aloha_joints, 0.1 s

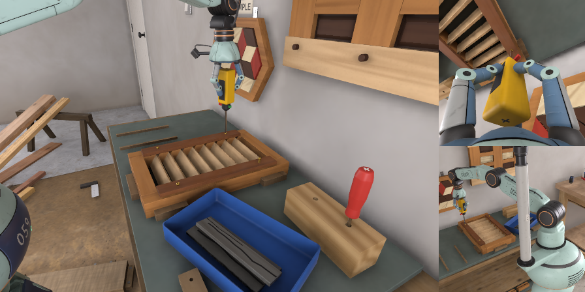R joints -21 59 40 -4 77 -7, 636 239 986, 0 -4 -100, 87 49 -2, 32, tips 0 -26 145, 19 1 141, -12 24 142. Torso joints 304. Base. Camera 268 -468 1207, 39 79 -47, 90 -44 0
[-0.372, 1.025, 0.691, -0.076, 1.343, -0.126, 0.22, 0.000, -0.026, 0.145, 0.019, 0.001, 0.141, -0.012, 0.024, 0.142, 0.304, 0.000, 0.000, 0.000]

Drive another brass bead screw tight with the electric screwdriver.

[-0.371, 1.040, 0.688, -0.077, 1.335, -0.124, 0.12, 0.000, -0.002, 0.133, -0.006, -0.003, 0.128, 0.005, -0.003, 0.128, 0.303, 0.000, 0.000, 0.000]
